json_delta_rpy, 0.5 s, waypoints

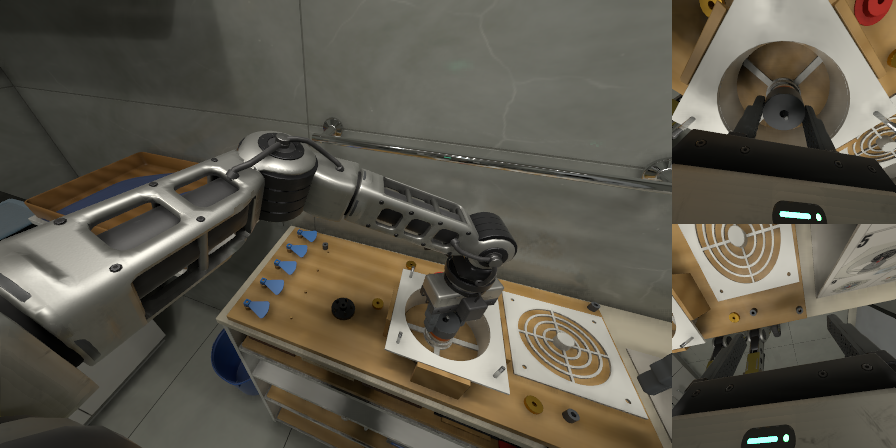R 368 -353 970, 0 0 -100, 0 -100 0, 110. L 433 -73 874, 1 -1 -100, 50 -87 1, 51. Base. Camera 119 30 1321, 73 27 -63, 35 -94 0

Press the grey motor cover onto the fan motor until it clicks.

{"right": {"position": {"x": 1.2, "y": -0.1, "z": -0.7}}, "left": {"rotation": {"roll": 0.4, "pitch": 0.0, "yaw": 0.0}, "grip": 0.38}, "base": {"forward": -0.7, "left": 0.0, "turn_left": 0.0}}
